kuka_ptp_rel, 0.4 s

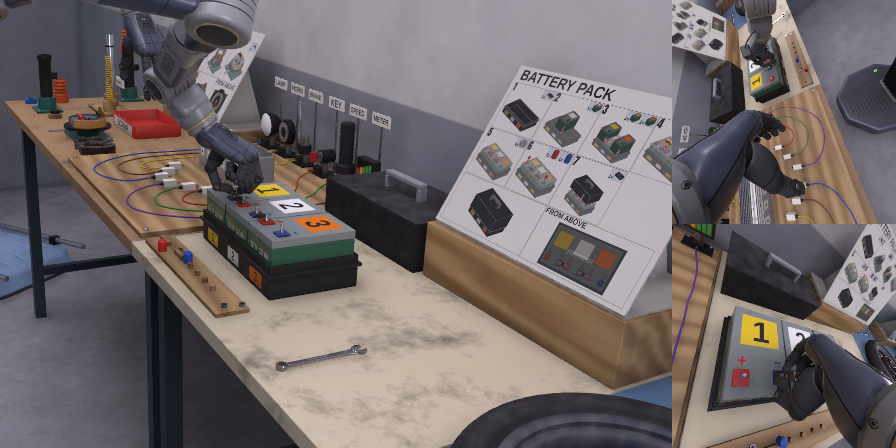R joints 16 74 -120 89 38 -79 125, 482 -86 105, 0 1 -100, 85 -52 0, 0, tips 18 35 106, 19 55 108, 6 45 63, -10 43 56, -22 42 51. L joints 68 67 -79 99 85 -88 -47, 420 270 251, -7 25 -97, -25 93 26, 85, tips 15 3 124, 21 -97 125, 4 -97 125, -12 -98 122, -27 -94 107. Torso joints 685. Base. Camera -91 -1344 534, 50 80 -32, 86 -51 6

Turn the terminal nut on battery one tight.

R: PTP_REL {A1 -9.50, A2 -5.03, A3 11.55, A4 -16.56, A5 13.04, A6 -16.48, A7 18.43}
R: GRIP(0.0)
L: PTP_REL {A1 -0.04, A2 0.03, A3 0.02, A4 0.01, A5 0.01, A6 -0.01, A7 0.06}
L: GRIP(85.2)
